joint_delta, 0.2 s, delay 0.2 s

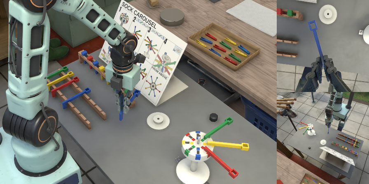R joints -27 10 -19 134 6 37 -23, 350 53 197, -1 0 -100, 45 -89 -1, 6. Torso joints 393. Base. Camera -121 -688 1152, 41 57 -71, 82 -58 0

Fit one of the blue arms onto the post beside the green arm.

R596550447394531561233494 B500500500
